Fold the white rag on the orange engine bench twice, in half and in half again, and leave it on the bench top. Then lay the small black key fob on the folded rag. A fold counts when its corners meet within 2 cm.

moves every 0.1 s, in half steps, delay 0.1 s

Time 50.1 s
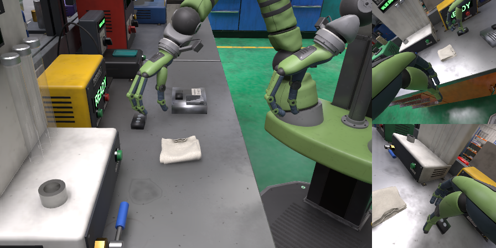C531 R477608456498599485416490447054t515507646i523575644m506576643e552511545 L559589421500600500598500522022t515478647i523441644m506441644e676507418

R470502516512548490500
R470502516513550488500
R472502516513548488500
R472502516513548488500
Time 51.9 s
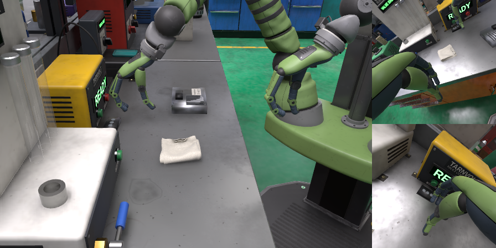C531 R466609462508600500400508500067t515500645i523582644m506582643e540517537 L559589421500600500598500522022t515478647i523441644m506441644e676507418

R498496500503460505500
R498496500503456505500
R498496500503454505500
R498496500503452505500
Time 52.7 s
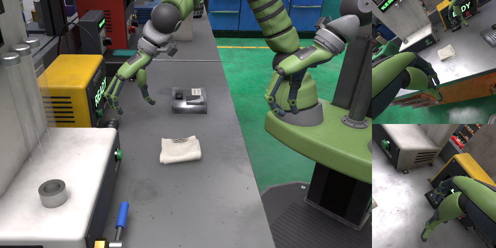C531 R465609462500600507414504449083t515492643i523590644m506590643e542516541 L559589421500600500598500522022t515478647i523441644m506441644e676507418

R498498500503452505500
R497498497503452505500
R491498496503452505500
R485500493503452507500
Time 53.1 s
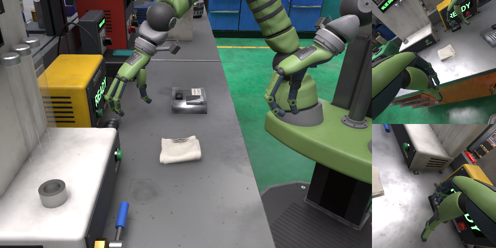C531 R463609462496600508430503428083t515492643i523590644m506590643e540517544 L559589421500600500598500522022t515478647i523441644m506441644e676507418

R481502492501452506500
R480502489500452508500e458532523
R480504489501452506500
R480504487501452506500
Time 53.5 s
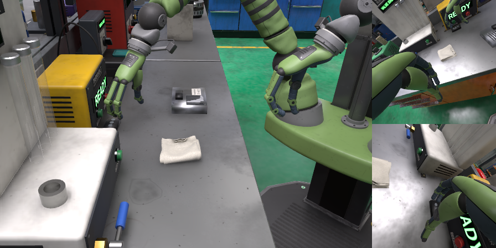C531 R460610460490599507452501412083t515492643i523590644m506590643e534522547 L559589421500600500598500522022t515478647i523441644m506441644e676507418

R480504487501452506500
R480504487500452508500
R480502489500452508500
R482502490500454508500
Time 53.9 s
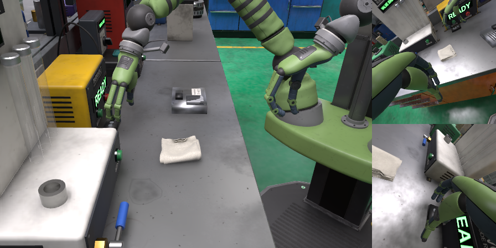C531 R456611458485599504477501403083t515492643i523590644m506590643e526529551 L559589421500600500598500522022t515478647i523441644m506441644e676507418

R483502492501462506500
R489502494501472504500
R495500497
R498498498500492502500
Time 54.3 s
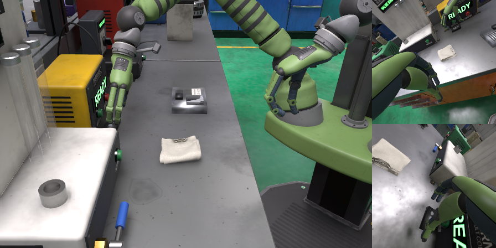C531 R453611456481598502495501400083t515492643i523590644m506590643e521535552 L559589421500600500598500522022t515478647i523441644m506441644e676507418

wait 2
R502498500500500500500
hold
R498504502
R489516502
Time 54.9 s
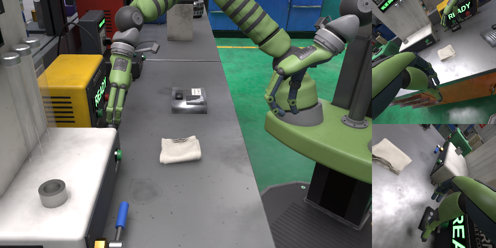C531 R453612456481598501496500400083t515492643i523590644m506590643e520536553 L559589421500600500598500522022t515478647i523441644m506441644e676507418

R481528502498502500500
R479536502
R484538500
R490536500498500502500
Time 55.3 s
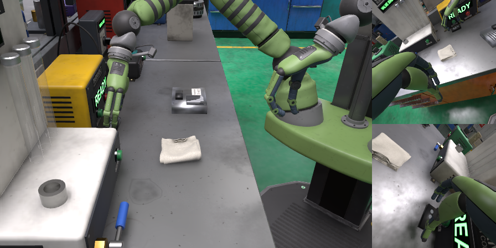C531 R450616457481598501496500400083t515492643i523590644m506590643e517539552 L559589421500600500598500522022t515478647i523441644m506441644e676507418

R494526501
hold
hold
R502500500
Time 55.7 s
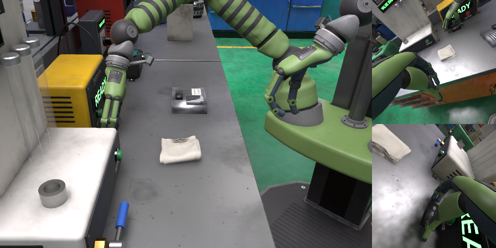C531 R448621456481598500496499400083t515492643i523590644m506590643e516541553 L559589421500600500598500522022t515478647i523441644m506441644e676507418

Rt500505501i500495500m500495500
hold
Rt500505501i500495500m500495500
Rt500505501i500495500m500495500
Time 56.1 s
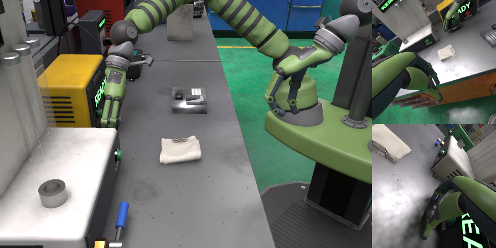C531 R448621456481598499496499400074t515497644i523586644m506586643e516541553 L559589421500600500598500522022t515478647i523441644m506441644e676507418

Rt500505501i500495500m500495500
Rt500501500i500495500m500495500
Rt500503501i500498500m500499500
Rt500510502i499494499m500498499
Rt500518503i499490499m500496499
Rt500519504i499489499m500494499
Rt501519503i499488499m500493499
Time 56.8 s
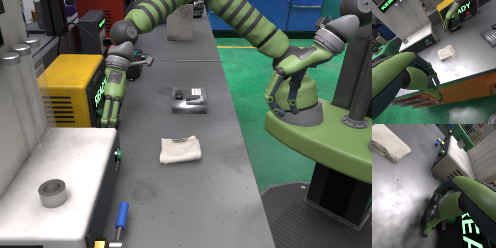C531 R448621457481598500496499400067t514501646i523583644m506583643e516541553 L559589421500600500598500522022t515478647i523441644m506441644e676507418

Ri499487499m500492499
Ri499487498
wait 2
R517496498
R534494493
R552490487500502500500
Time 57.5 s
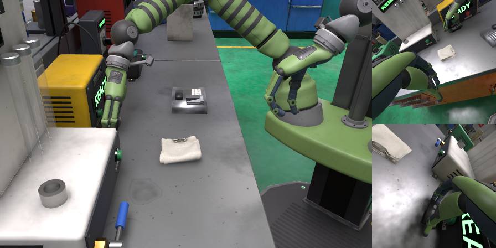C531 R449621456481598500496499400067t514501645i523583644m506583644e516541553 L559589421500600500598500522022t515478647i523441644m506441644e676507418

R564484481500506500500
R563476473500518500500
R558474470500528500500
R546474469500532500500t503518503i499488499m500492499
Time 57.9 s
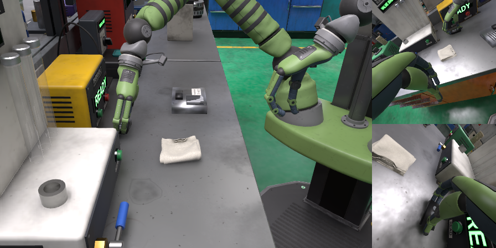C531 R459618453481598502488499401059t514505646i523579643m506580643e523532550 L559589421500600500598500522022t515478647i523441644m506441644e676507418

R534476475500528500500
R522486484498518500500t502516501i500490499m500493499
R512490492t500513500i500491498m500493499
Rt499511499i500491498m500492499
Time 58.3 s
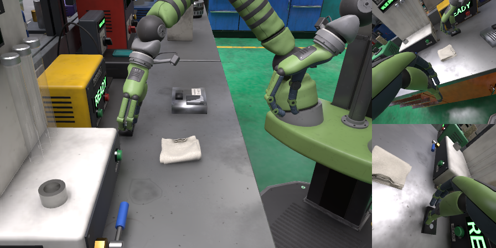C531 R463615450481598504476499403031t516523648i522567642m506571642e528526545 L559589421500600500598500522022t515478647i523441644m506441644e676507418

Rt499493498i501503502m500501501
Rt500496499i501501503m500498502
Rt500500499i501501503m500498502
Rt500504500i500497501
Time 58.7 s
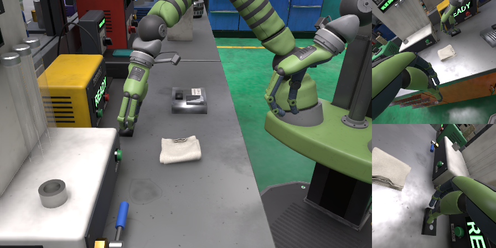C531 R464615449481598503476499403026t515524647i523564644m506567644e529525545 L559589421500600500598500522022t515478647i523441644m506441644e676507418

Rt500504500i500495500m500495500
Rt500504500i500494500m500495500
Ri500494500m500495500
Rt500503499i500494500m500495500
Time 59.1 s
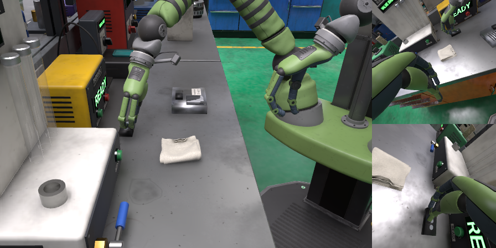C531 R464615449481598503476499403015t515529647i523558644m506561644e529525545 L559589421500600500598500522022t515478647i523441644m506441644e676507418

Rt500503499i500494500m500495500
Rt500503500i500494500m500495500
Rt500505500i500494500m500495500
Rt500505500i500494500m500495500
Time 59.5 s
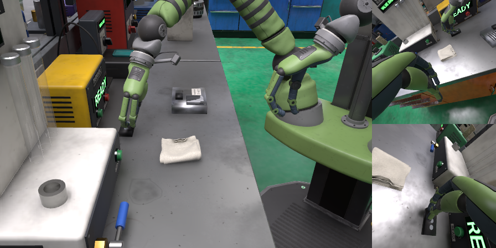C531 R464615449481598503476499403006t515533646i523552644m506556644e529525545 L559589421500600500598500522022t515478647i523441644m506441644e676507418

Rt500503499i500494500m500495500
R502498500500502500500t500494500i500504500m501500500
R502496500498510500500t500487501i500511499m500507500
R502496502498522498500t500483501i500517499m500514500
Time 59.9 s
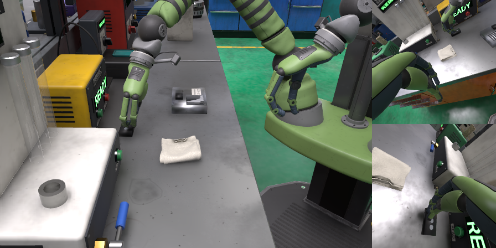C531 R464615449481598503475499403002t515533646i523549644m506552644e529525545 L559589421500600500598500522022t515478647i523441644m506441644e676507418

R502496502497534497500t500481500i500518500m500517500
R502496502495544495500t500484499i500516500m500515500
R502494502495548495500
R501494504495550495500
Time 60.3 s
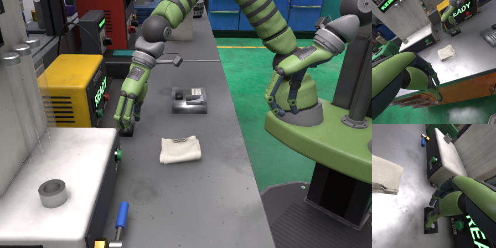C531 R464615450485599505454498411046t515511646i523572644m506572644e534521540 L559589421500600500598500522022t515478647i523441644m506441644e676507418

R499494504495550495500
R501494504495552495500
R499494504493552494500
R501494504493552496500
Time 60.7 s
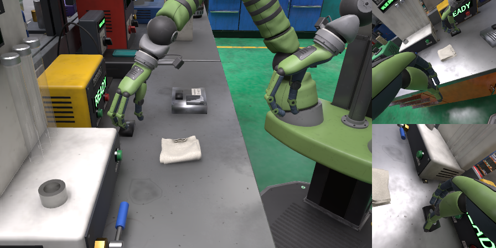C531 R464614450490599506434497425049t515509646i523573644m506573644e537518536 L559589421500600500598500522022t515478647i523441644m506441644e676507418

R499496504495552497500
R499494504495552495500
R499494504495552495500
R499494506495550495500
